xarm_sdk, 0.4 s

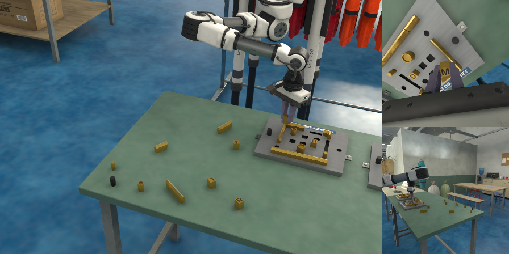R 556 155 94, 0 -1 -100, -49 -87 1, 19. Base. Camera 1845 324 927, -76 -31 -57, -39 92 1
arm.set_servo_cartesian([555.7, 155.3, 94.2, 179.5, -0.2, -29.5])
arm.set_gripper_position(149)
base.move(0.0, 0.0, 0.0)

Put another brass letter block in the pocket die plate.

arm.set_servo_cartesian([540.7, 219.6, 75.1, 180.1, -0.1, -1.8])
arm.set_gripper_position(3)
base.move(-0.2, 0.0, 0.0)
